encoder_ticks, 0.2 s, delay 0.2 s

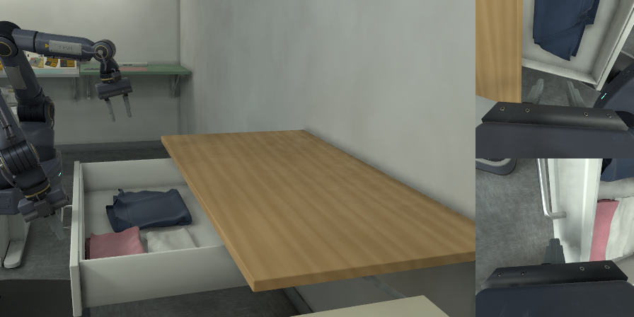R joints 59 18 8 110 11 28 -170, 350 -486 799, 34 9 -93, 90 25 36, 0. L joints -90 57 -87 94 -146 -73 111, 417 9 1011, 20 5 -98, -92 -34 -21, 45. Torso joints 435. Base. Camera 745 -1659 1354, 4 96 -28, 100 -4 3
2721,2257,2137,3305,2170,2369,116,0,1023,2694,1056,3119,385,1214,3310,45,435,0,0,2048

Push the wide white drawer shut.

2728,2266,2147,3303,2165,2360,121,0,1023,2694,1056,3119,385,1214,3310,45,435,0,0,2048
